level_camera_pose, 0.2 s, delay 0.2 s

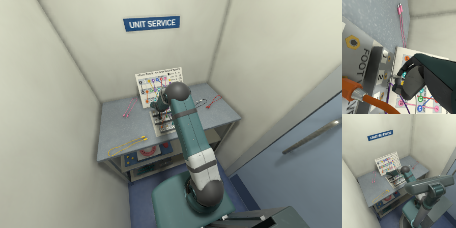R -112 689 729, 29 72 63, -90 -1 44, 1, tips 17 34 106, 18 56 109, 6 44 64. Base. Head -19 47. Camera 740, 0 73 68, 100 0 0
R472672432529572563410499544001t500500500i500500500m500500500 B500500500 E500500

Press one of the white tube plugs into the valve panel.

R473671428529572563410498544000t500504498i501496498m500500501
